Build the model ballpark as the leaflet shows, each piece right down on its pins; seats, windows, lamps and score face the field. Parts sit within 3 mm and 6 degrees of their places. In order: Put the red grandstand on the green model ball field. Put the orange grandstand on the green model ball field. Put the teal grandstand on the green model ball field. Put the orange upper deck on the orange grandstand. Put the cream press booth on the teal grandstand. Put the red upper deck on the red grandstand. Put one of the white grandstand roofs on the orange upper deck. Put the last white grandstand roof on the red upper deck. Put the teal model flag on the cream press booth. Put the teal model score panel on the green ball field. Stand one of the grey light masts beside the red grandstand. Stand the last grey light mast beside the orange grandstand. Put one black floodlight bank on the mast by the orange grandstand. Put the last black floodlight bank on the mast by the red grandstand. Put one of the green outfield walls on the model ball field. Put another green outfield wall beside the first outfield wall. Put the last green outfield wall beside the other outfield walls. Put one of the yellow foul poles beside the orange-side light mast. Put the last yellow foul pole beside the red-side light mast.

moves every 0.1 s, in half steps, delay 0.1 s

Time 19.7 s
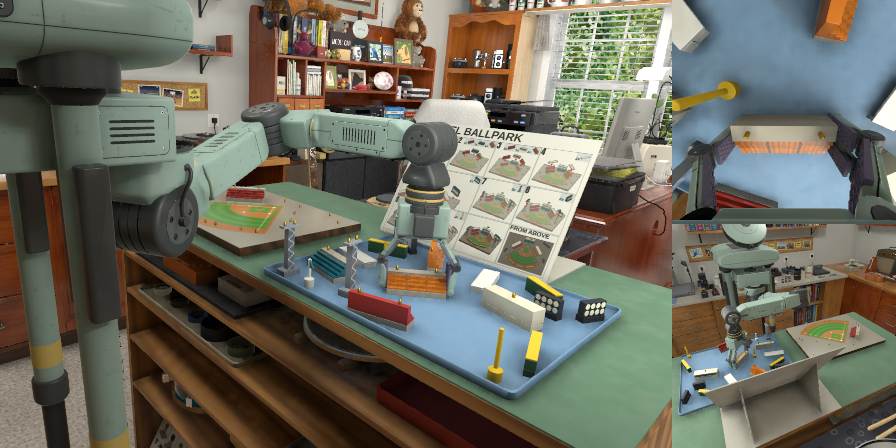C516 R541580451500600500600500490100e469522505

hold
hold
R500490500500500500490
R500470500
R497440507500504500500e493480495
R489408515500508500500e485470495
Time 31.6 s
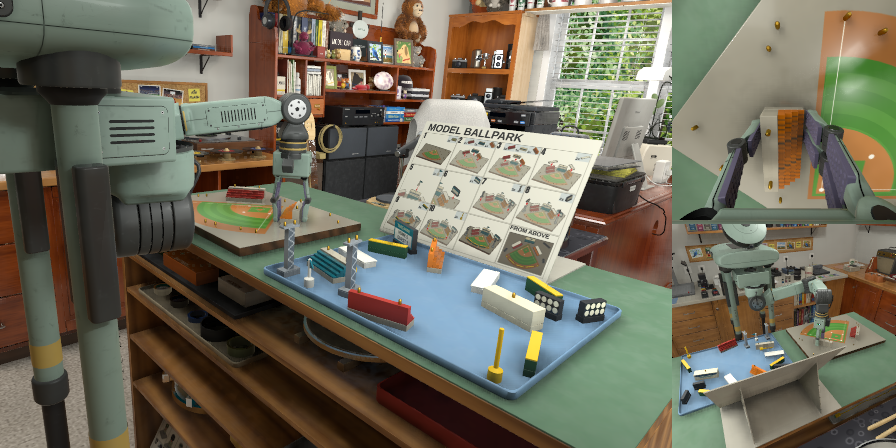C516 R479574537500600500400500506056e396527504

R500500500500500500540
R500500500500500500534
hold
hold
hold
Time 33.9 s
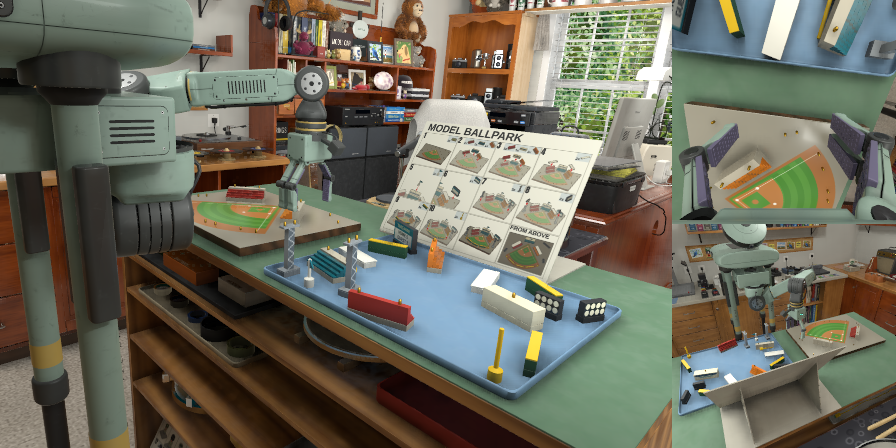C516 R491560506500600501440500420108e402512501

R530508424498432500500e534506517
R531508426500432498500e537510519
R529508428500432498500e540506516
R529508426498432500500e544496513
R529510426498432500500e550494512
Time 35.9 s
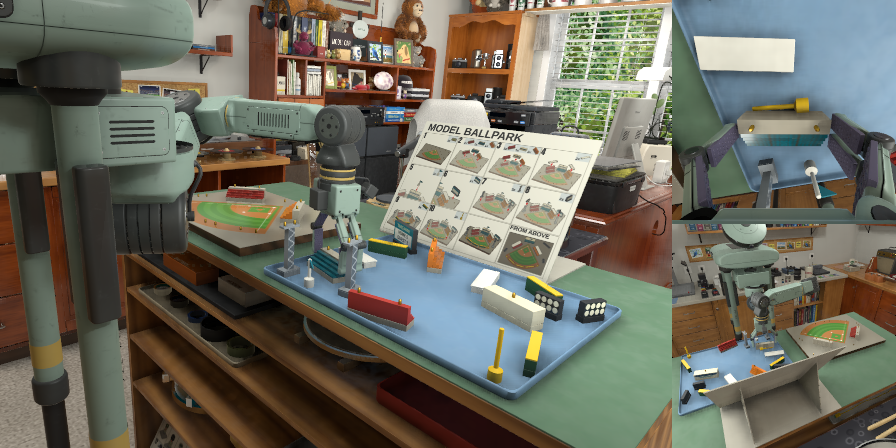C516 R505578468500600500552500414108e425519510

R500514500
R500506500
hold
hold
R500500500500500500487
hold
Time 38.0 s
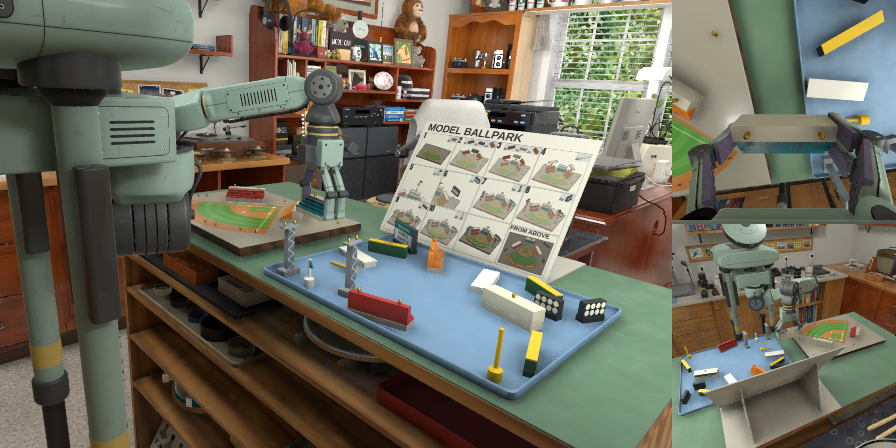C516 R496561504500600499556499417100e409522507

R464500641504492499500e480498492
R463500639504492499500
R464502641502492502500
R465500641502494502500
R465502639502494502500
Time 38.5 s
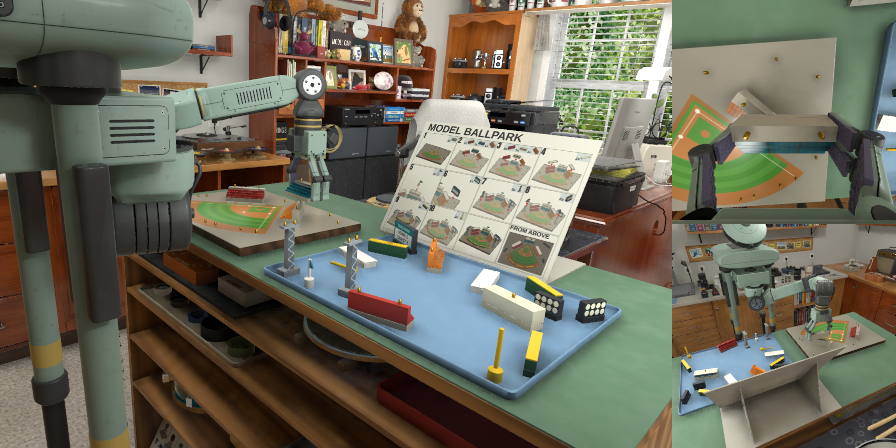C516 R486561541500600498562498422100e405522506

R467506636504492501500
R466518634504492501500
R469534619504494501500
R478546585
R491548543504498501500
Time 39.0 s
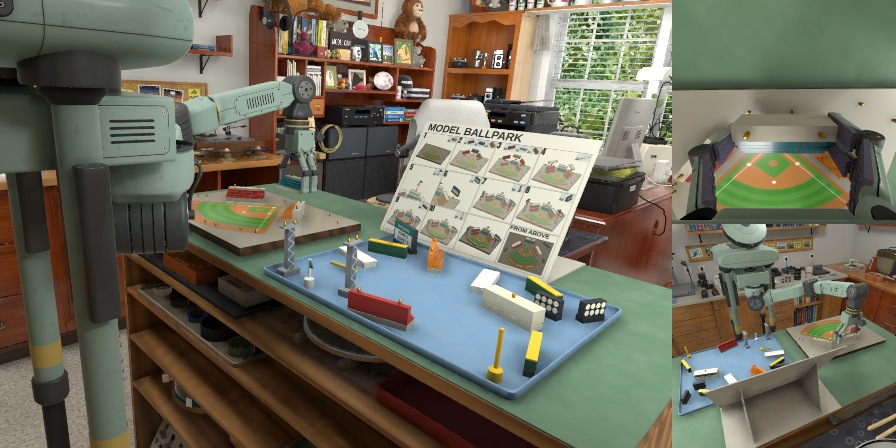C516 R478566574501600498566498425100e416525510

R498534517
R499516506
hold
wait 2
R500502500
R500506500
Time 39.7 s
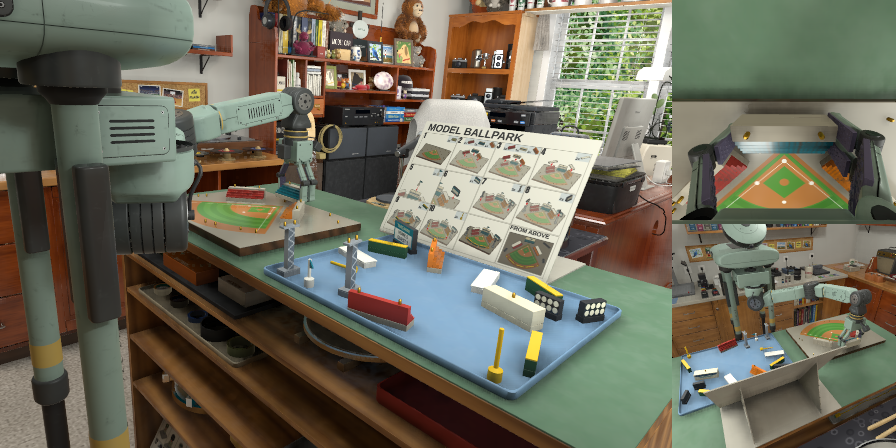C516 R477572577500600500567500426100e418528512

R500508500
R500510500
R500510500
R500510500
R500510500
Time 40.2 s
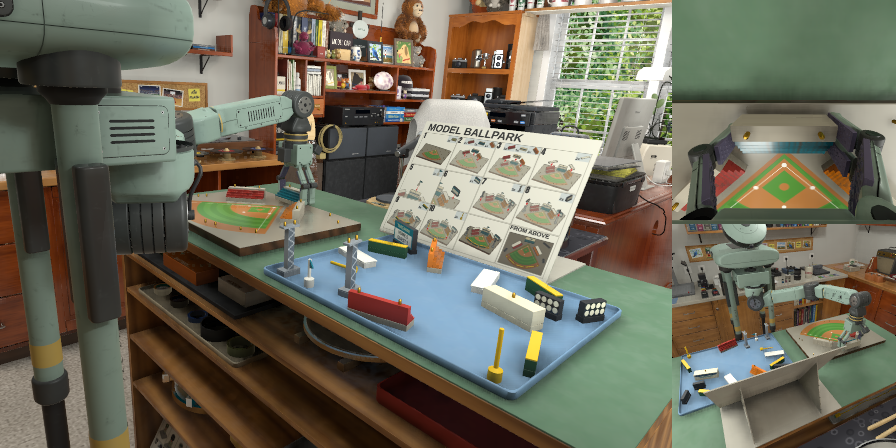C516 R477574577500600500567500426100e418529512

R500512500
R500508500
R500504500
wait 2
R500500500500500500500
hold
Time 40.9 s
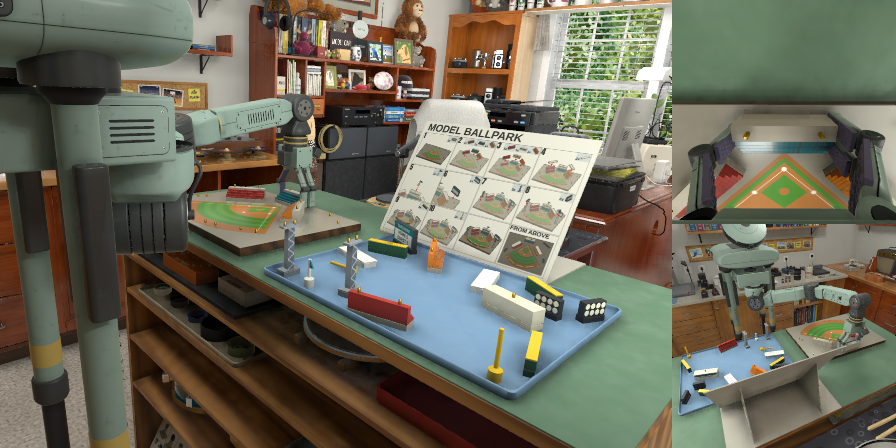C516 R477576577500600500567500426100e417530512

hold
hold
R500500500500500500510
hold
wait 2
R500494500
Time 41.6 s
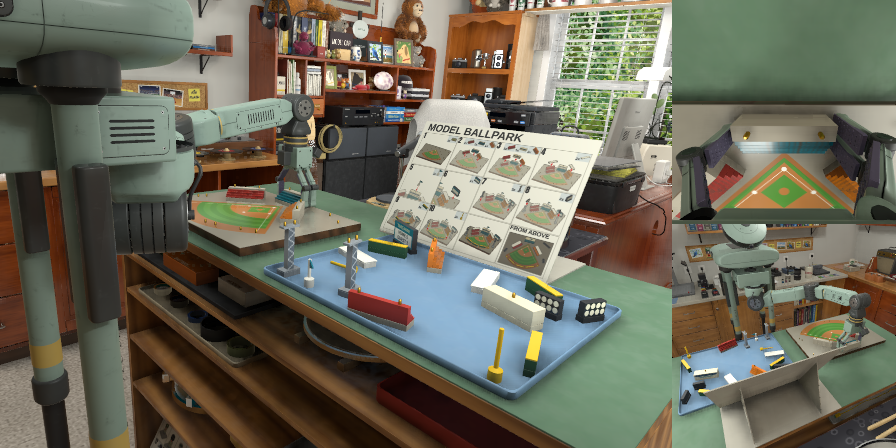C516 R477576577500600500567500426110e417530512

R500480500
R502454500
R503418497
R518406480500496500500
R551436442500490500500
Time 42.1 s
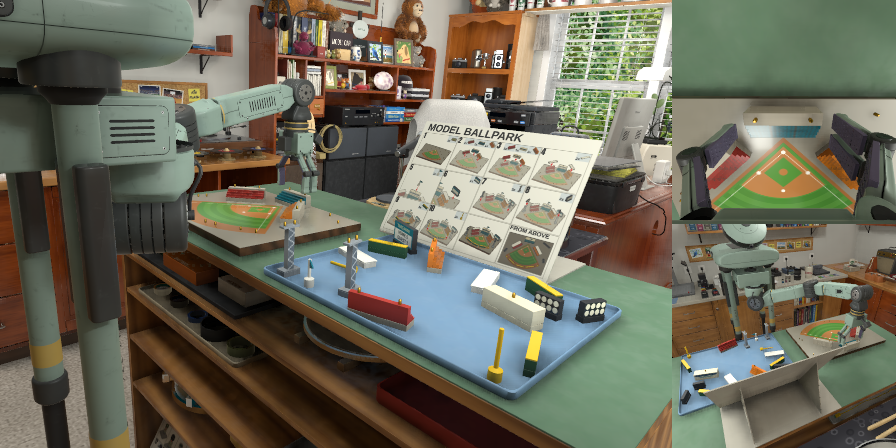C516 R478563577500600500567500426110e419526511

R577476411500484500500
R586500399500482502500
R588506397500480500500
R588510397498482498500
R588510397498482498500
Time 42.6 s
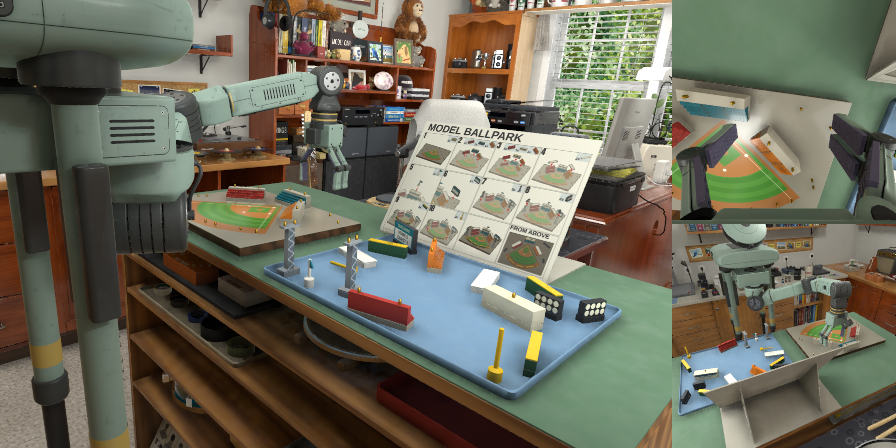C516 R500559551500600501578500438110e422519510

R590510396498482500500
R588510399498482500500
R588512397498482498500
R590510396500480498500
R588508399500482498500
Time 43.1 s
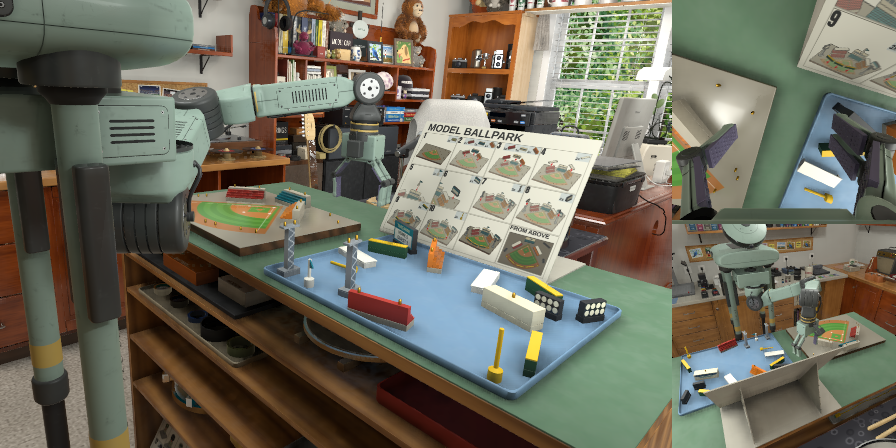C516 R523561524500600501588500452110e435516510

R590508396498482500500
R588510397498482500500e582494490
R586510399500482498500e583498488
R585510401500482498500
R577508411500484498500
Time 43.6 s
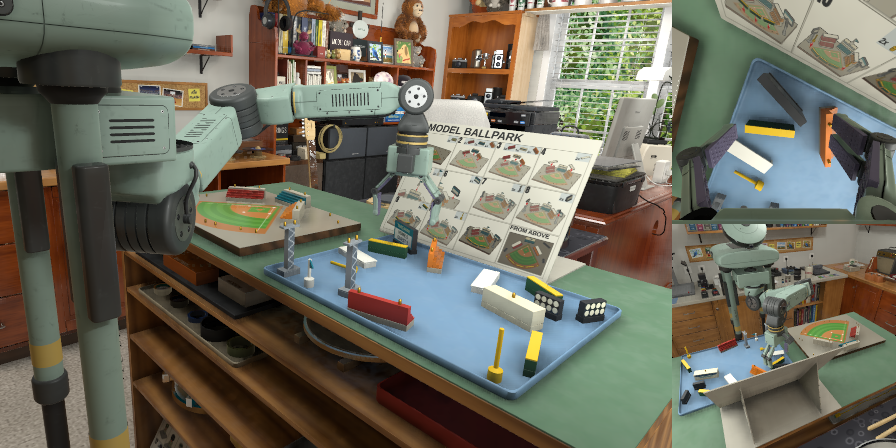C516 R544564499500600500594500466110e452514508

R555506435500488498500
R536504457500492498500
R518502482
R507500494
hold
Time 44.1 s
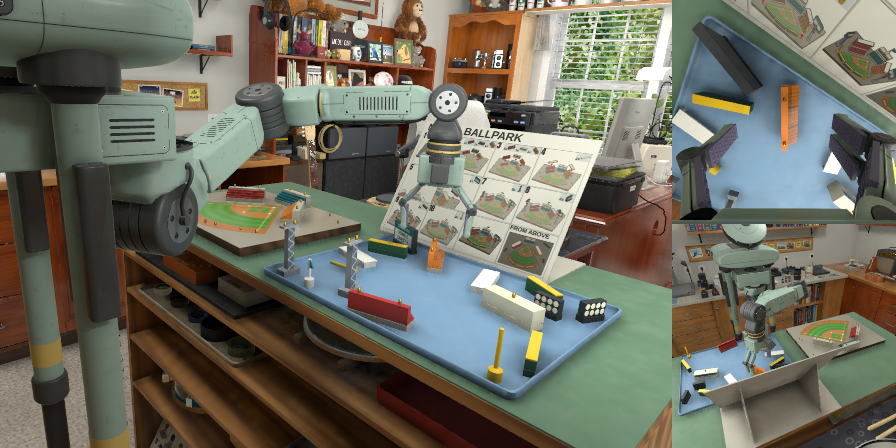C516 R555565487500600500597500474110e466513503

hold
hold
R500516498500500500460
R499532496500498500460
R500536498500498500460
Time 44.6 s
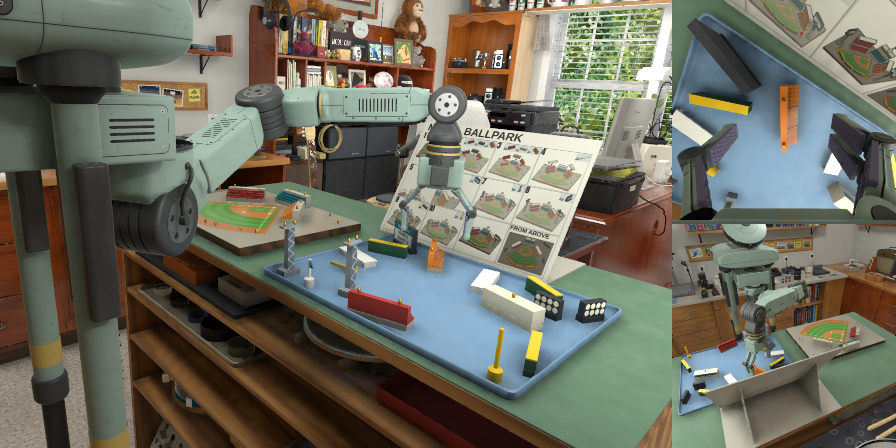C516 R555568486500600500597500474103e466515504

R500530498500500500460
R500518500500500500460
R500508500500500500460
R500502500500500500460
R500500500500500500460
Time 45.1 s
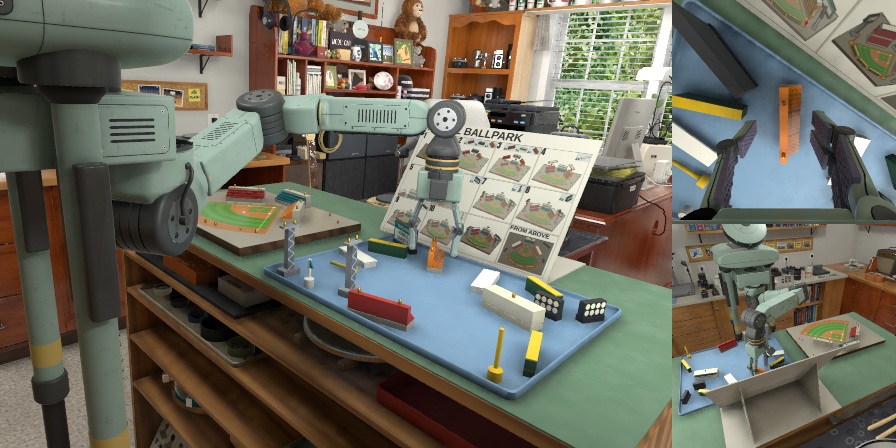C516 R555572486500600500597500474064e466516504

R500500500500500500467
hold
hold
hold
R500500500500500500481
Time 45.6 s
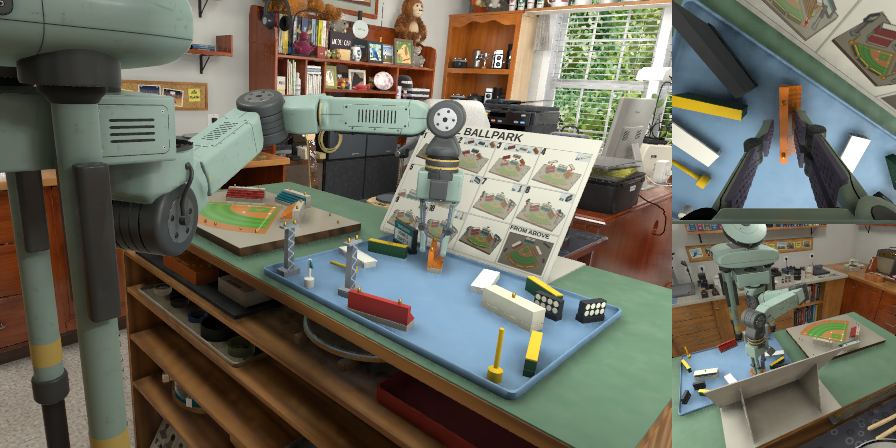C516 R555572486500600500597500474026e466516504

hold
hold
hold
hold
hold
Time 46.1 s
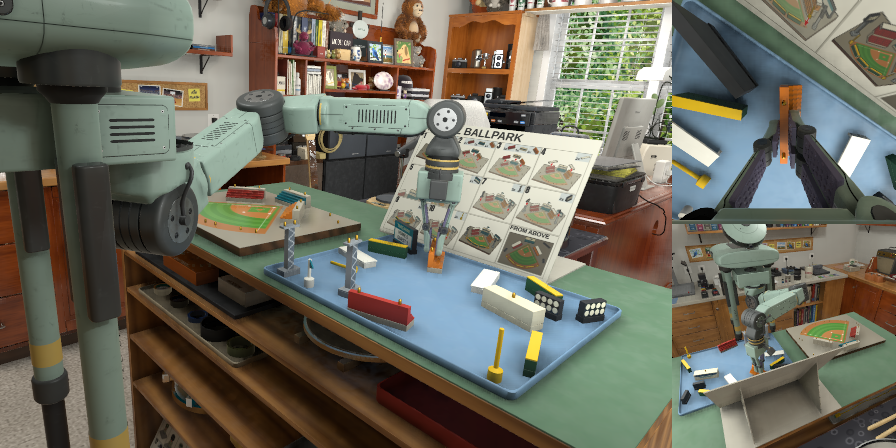C516 R555572486500600500597500474010e466516504

R500500500500500500496
hold
R500496500
R500476500
R498452502500504500500
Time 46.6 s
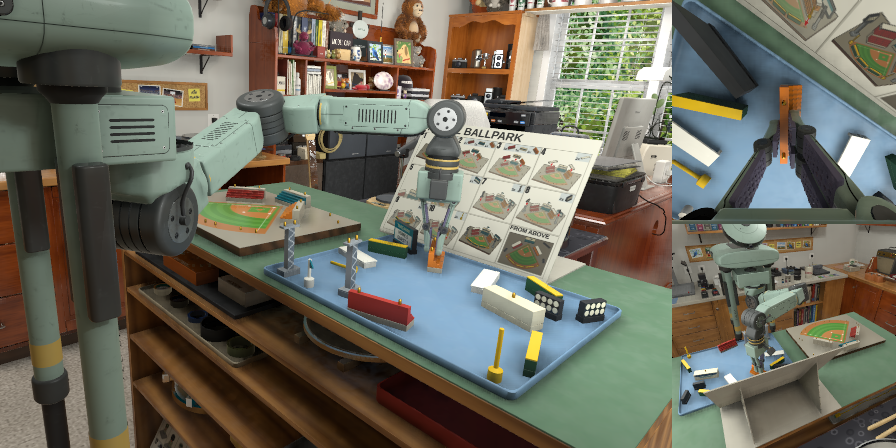C516 R555572486500600500597500474009e466516504

R486430511500518500500
R472424523500534500500
R458438534500548500500
R449460540500560502500
R444478545500566502500
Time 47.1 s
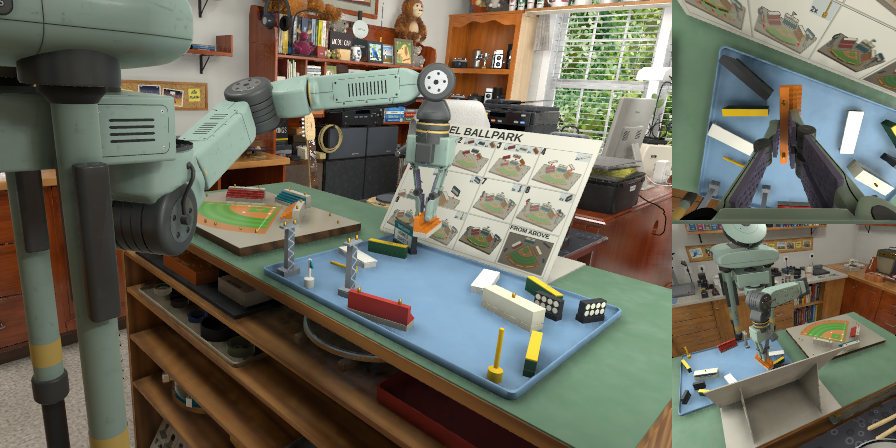C516 R548555491501600500586500449009e461511504

R447488547498566502500
R446494545500566500500
R444496545500570500500
R444498545500568502500
R444498545500568502500
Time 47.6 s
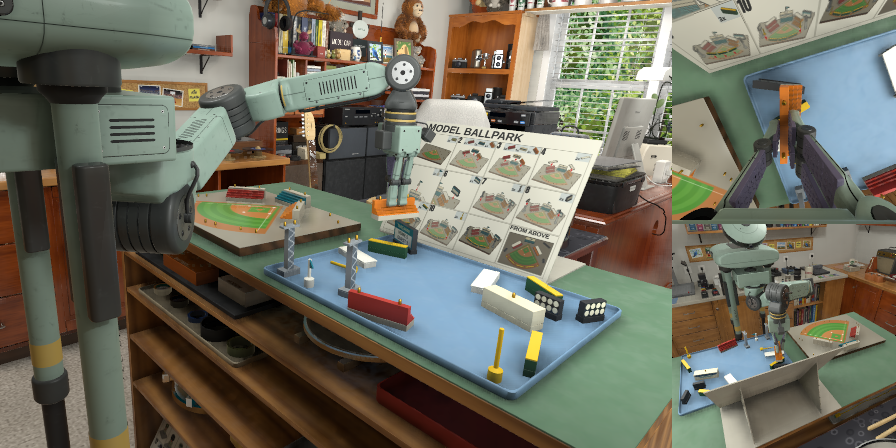C516 R532553504500600500535500406009e445516509

R445498547500568500500e448506505
R445498547500568500500e447502501
R444498545500568502500e449506501
R446498545500566500500e450496497
R446498545500566500500e450496497
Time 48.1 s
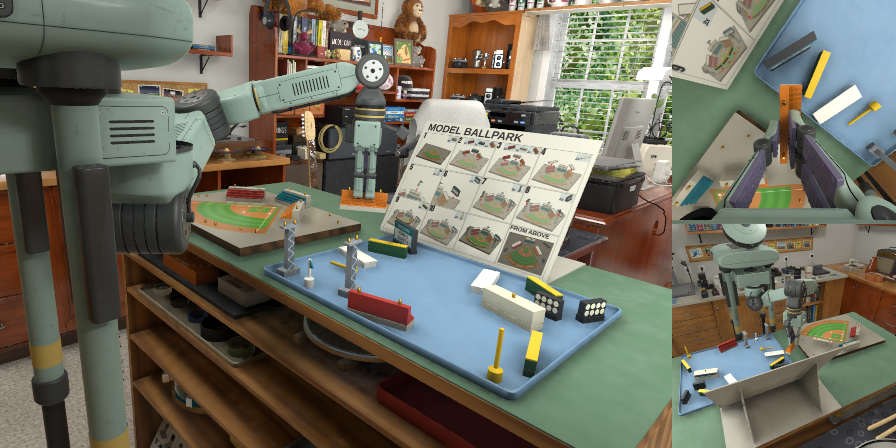C516 R519552515500600500480500402009e434518510

R444496545500568500500e454504498
R444498545500568500500e456496493
R443498547500570502500e455498491
R444496545502568502500e457492489
R444500545500568500500e457494489
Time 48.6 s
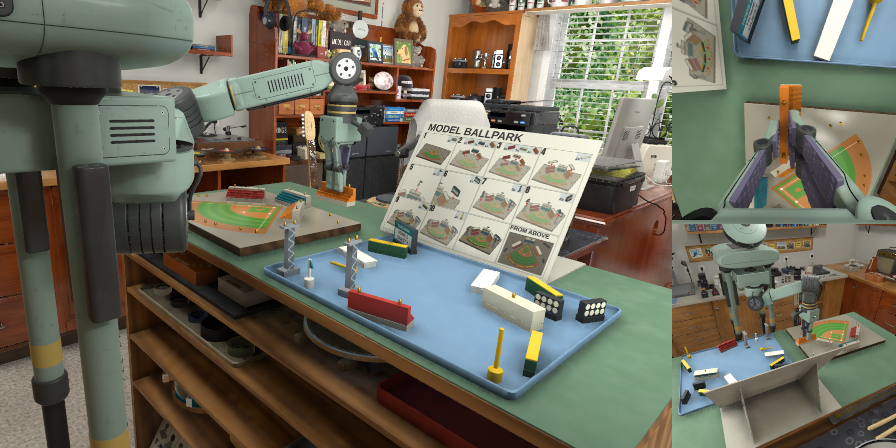C516 R503552529500600500423500436009e419518509

R444500545500568500500e461504492
R444502545500568500500e463504492
R446504545500566502500e464496487
R451508539500560502500e472502492
R464514531500546500500e477514497
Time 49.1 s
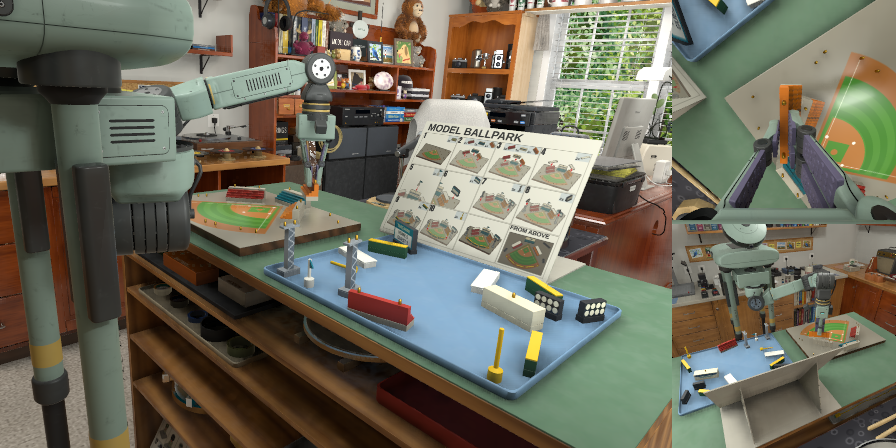C516 R490552539500600500401500486009e411518507

R476516520500530500500
R488512511502516500500
hold
R500502500500502500500
R500500500
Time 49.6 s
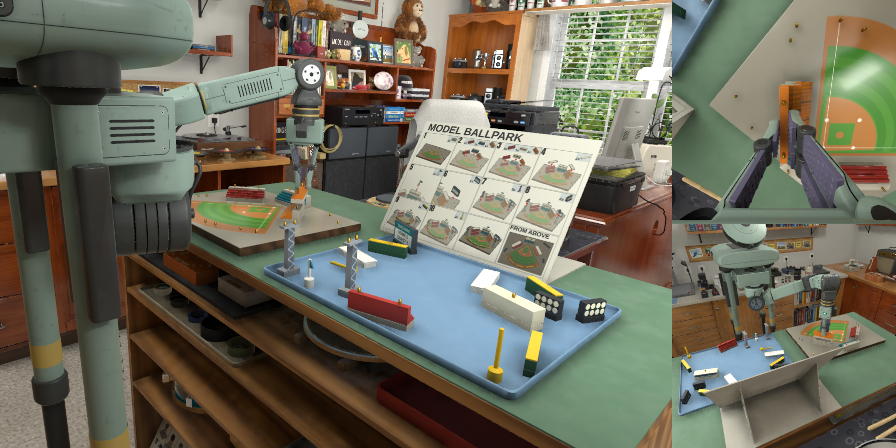C516 R486555543500600500400500505009e407520506

hold
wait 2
R500504498
R499508496
R500510498
R500510500
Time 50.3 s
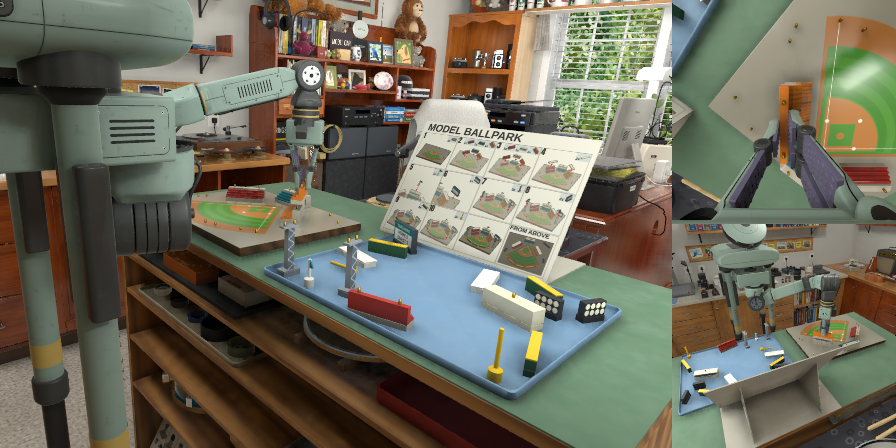C516 R485556543500600500400500506009e407521506

R500510500
R500510500e497492497
R500510500e496482493
R500508498e496482493
R500506500e497490495
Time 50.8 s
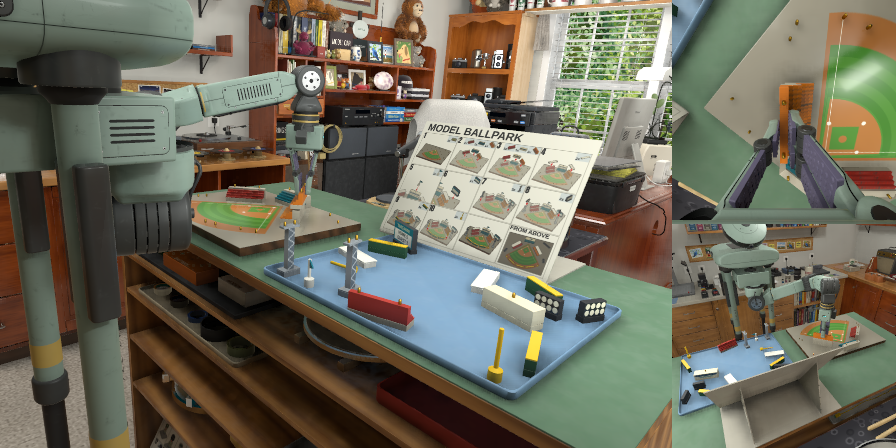C516 R485559543500600500400500506009e406520506

hold
R500502500
hold
hold
R500502500500500500535
hold
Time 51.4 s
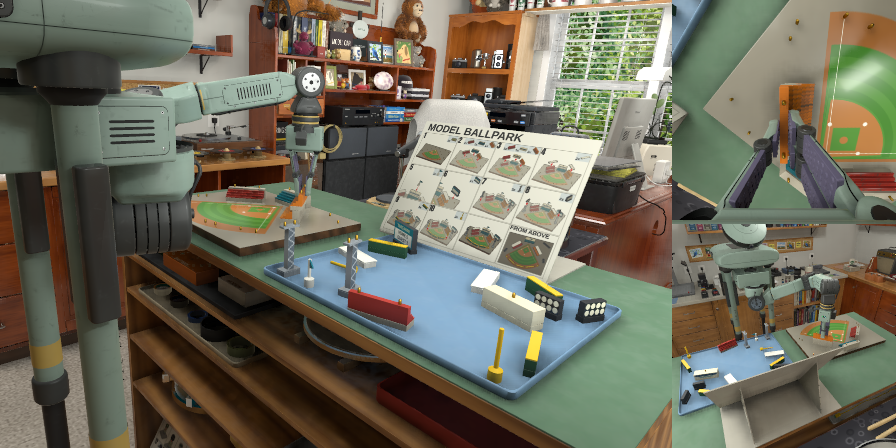C516 R485560543500600500400500506010e406519505

hold
hold
hold
hold
hold
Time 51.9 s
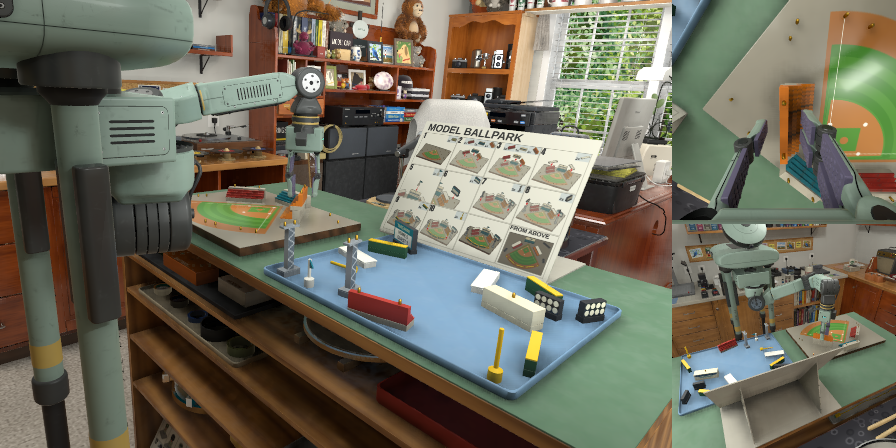C516 R485560543500600500400500506045e406519505

hold
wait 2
R500480500
R502446498
R521436475500496500500
R551454435500490500500
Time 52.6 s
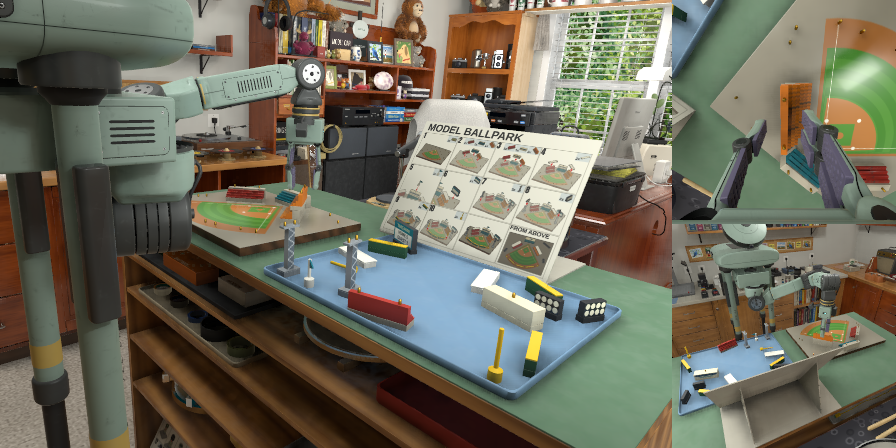C516 R487551541500600500400500505045e408515504

R577484405500488500500
R585502395500486500500
R584510396500484500500
R587512391500484500500
R587512391498484500500e572498513
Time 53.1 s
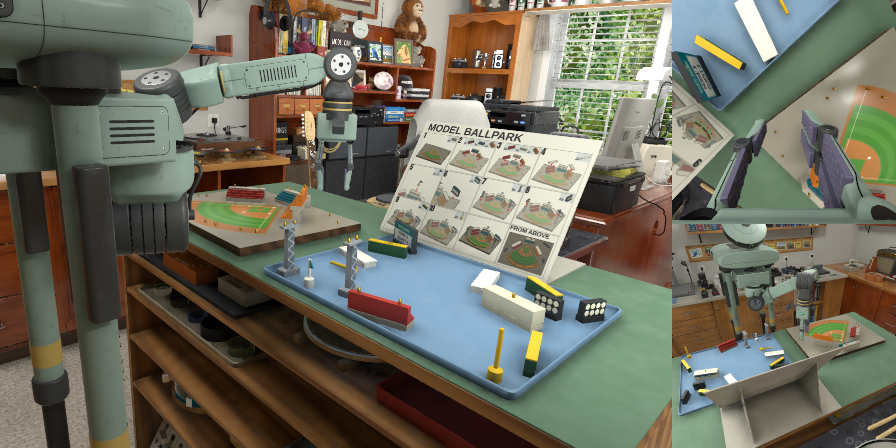C516 R506550517500600501400500493044e417510505

R585512395498484500500e579504513
R586512397498484498500e584502508
R587512393500484498500e596510508
R585512393500486498500e600508500
R584512396500486500500e600498488
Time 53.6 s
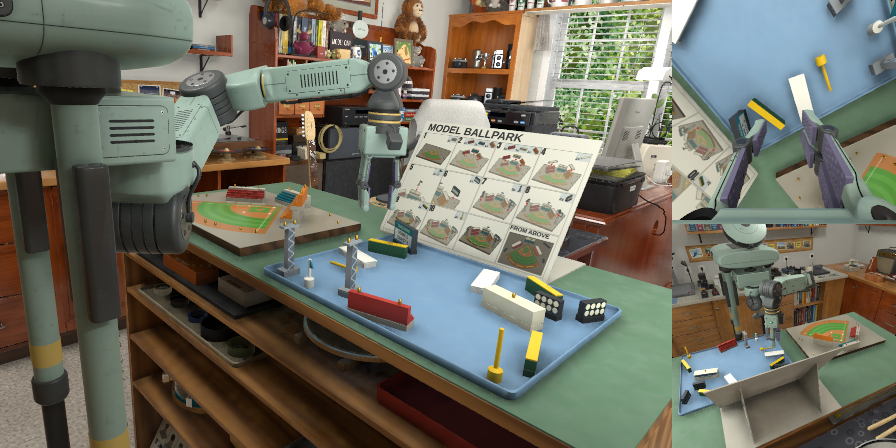C516 R530554487500600500403500478045e444510507

R584512396500484500500e609510484
R587512393500484498500e612512477
R587512395500484498500e609504466
R584510398500486498500e600492453
R585510393500486498500e605500446
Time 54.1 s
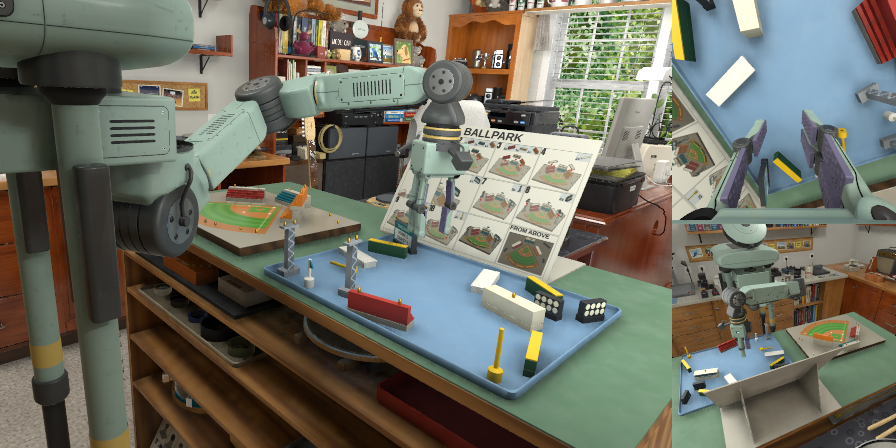C516 R550557462499600500406499465045e467510501

R585512395500484498500e609522445
R585518395500484498500e605528438
R579524403500486498500
R566528418500488498500
R546532447500492498500
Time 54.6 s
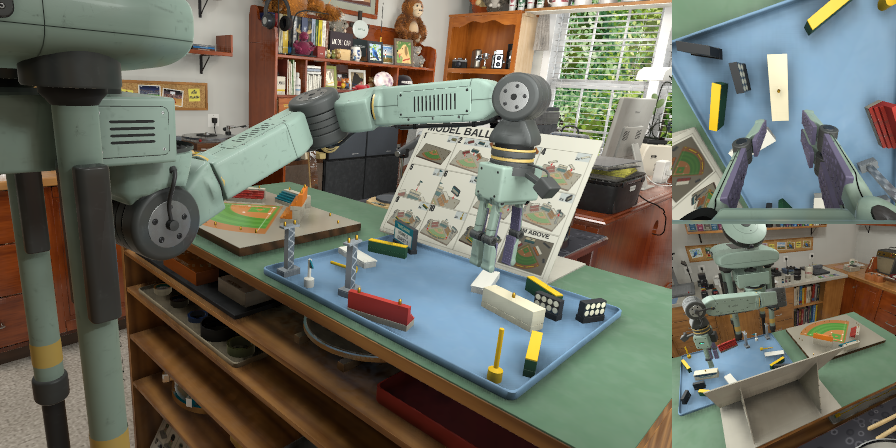C516 R571561434499600500412499453044e495514484

R525530474
R509516494
R504506499
hold
hold
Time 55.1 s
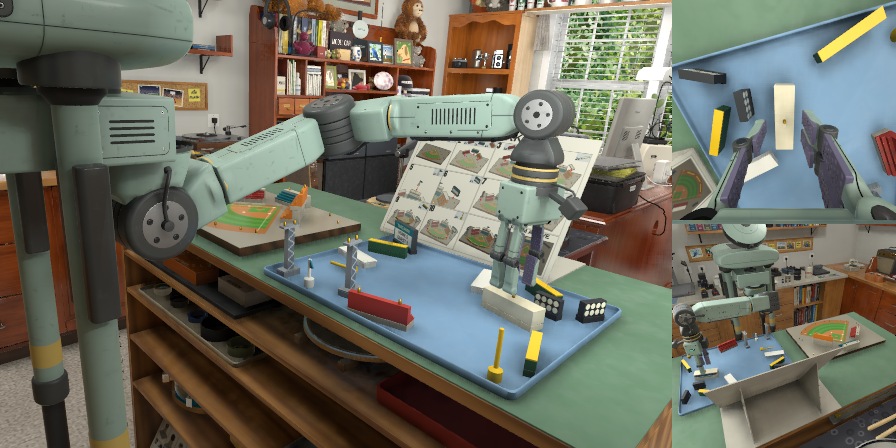C516 R576566429499600500413500451045e502516478

hold
hold
R498512500
R498528500
R498542500
R500546500
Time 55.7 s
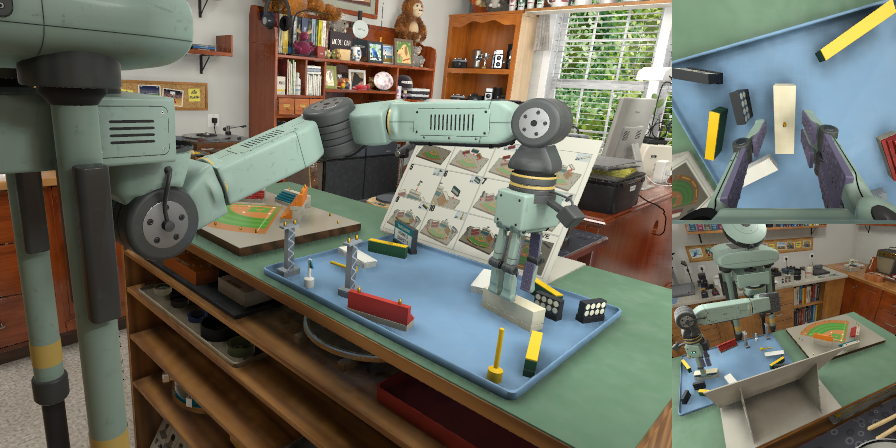C516 R576570429500600500413500451044e502517479

R500540500
R500526500
R500514500
R500506500
R500502500
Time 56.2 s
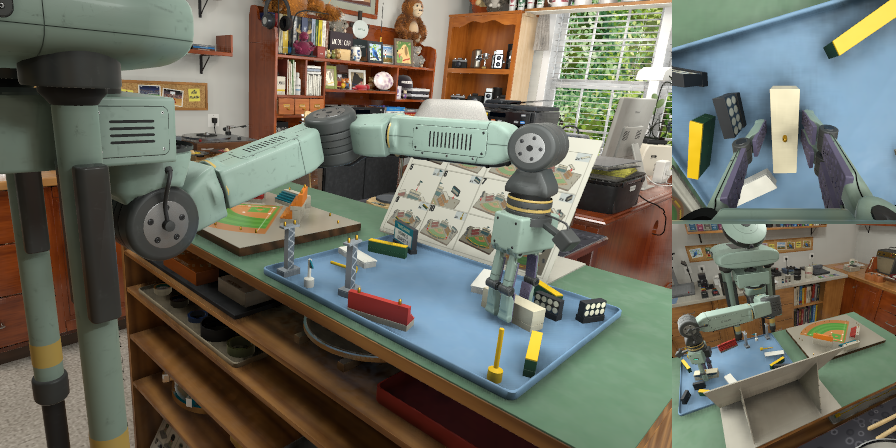C516 R576577429500600500413500451045e502521481

hold
hold
R500500500500498500478
hold
hold
hold
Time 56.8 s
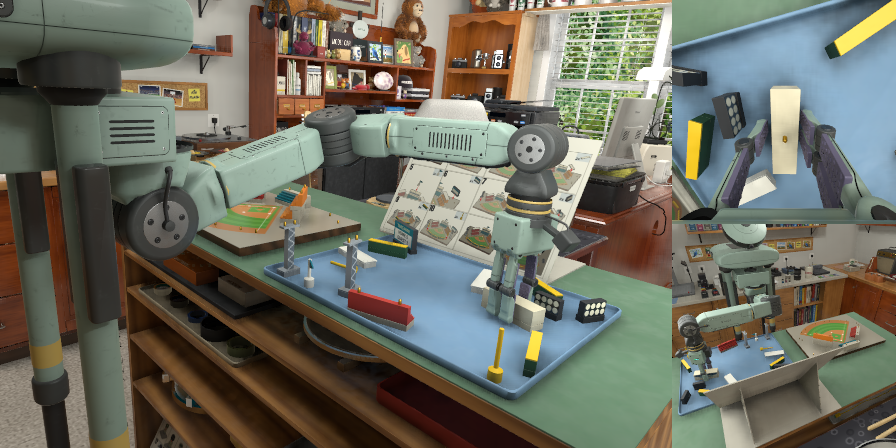C516 R576578429500600500413500450037e502521481

hold
hold
hold
R500500500500500500491
R497490503500498500500
R492470510500494500500
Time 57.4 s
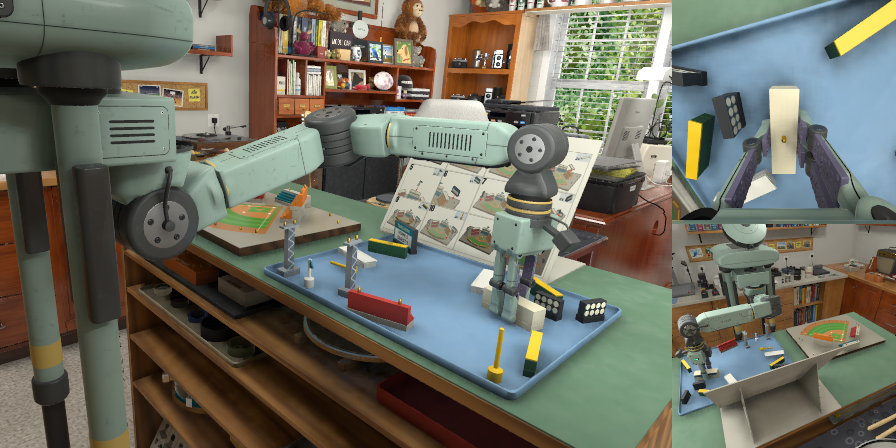C516 R576578429500600500413500450028e502521481

R482456529500482500500
R466454552500466500500
R454460571500456500500
R448468581500448500500
R445478584500446502500
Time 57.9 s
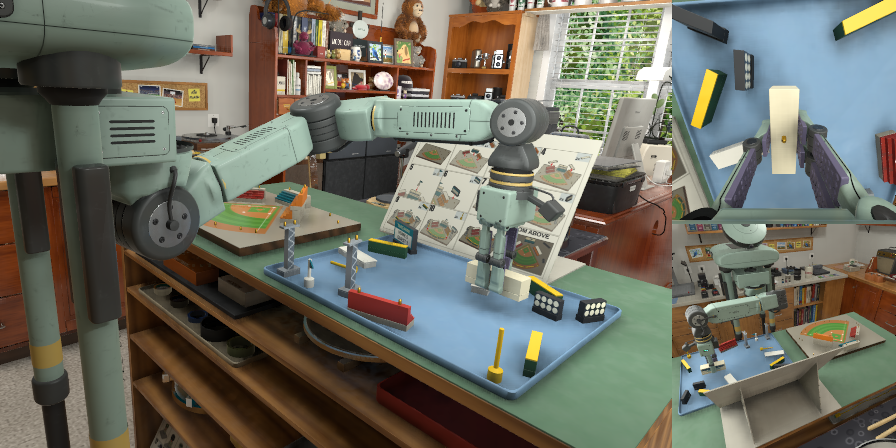C516 R568567441501600500430500429027e489514490

R446486581500448502500e434506552
R445486586500446502500e431512550
R447488583498446500500e429500540
R446486581500446500500e425488531
R447486583500446502500
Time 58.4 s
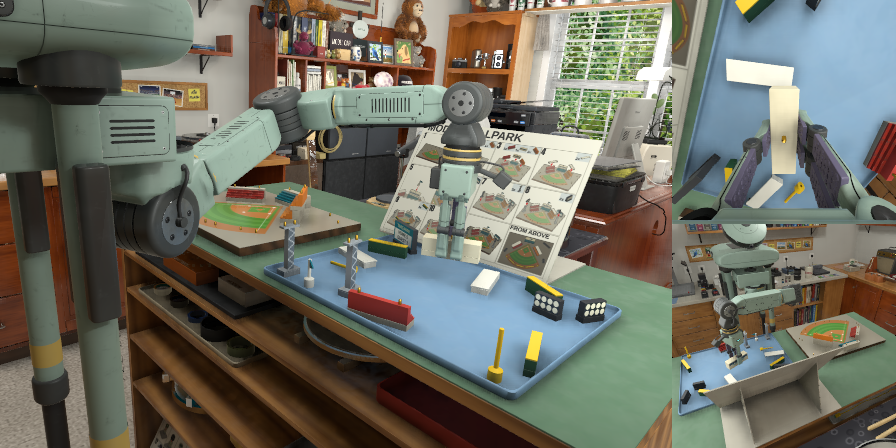C516 R555564461500600500467500406027e474514500

R447486583500446502500
R447486583500448502500
R445486584500446500500e429502520
R445486584500446500500e435518522
R445488586500446502500e436512516
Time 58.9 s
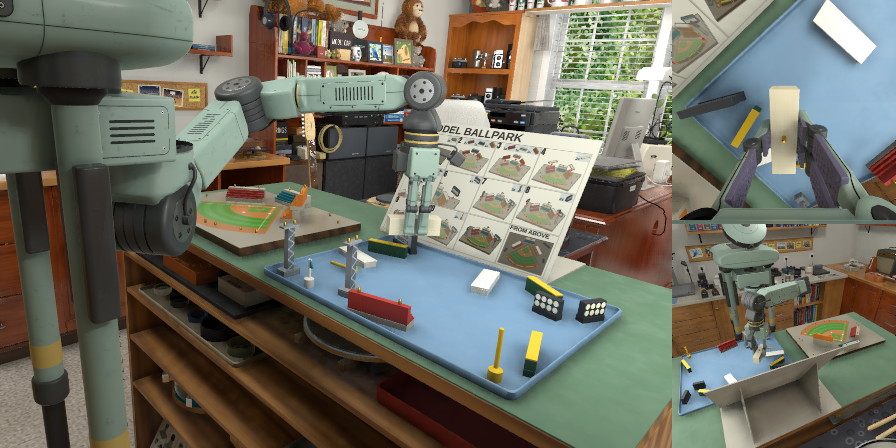C516 R540560485501600500520500402027e451513507

R445486586500446502500e438496507
R445486584500446502500
R446486581500446500500
R446488581500446500500
R445486586502446502500
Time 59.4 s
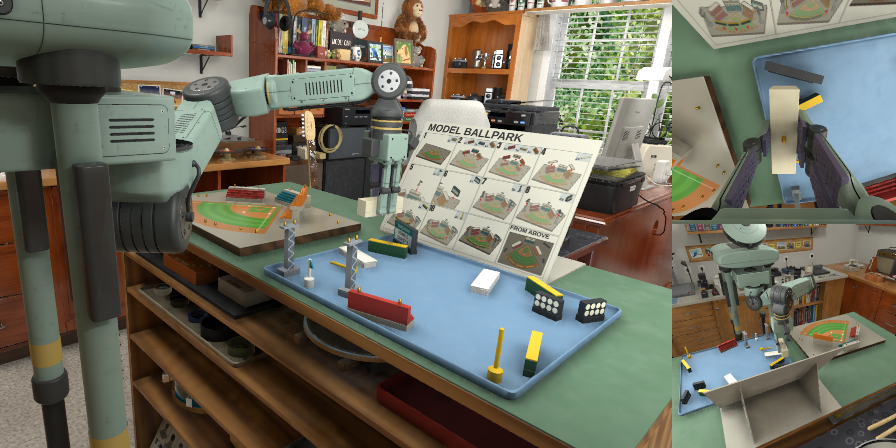C516 R525556507500600499565499424027e435511508

R447486583502448502500
R447486583500446500500
R445486584500446500500
R445486584500446502500
R445486584502446502500
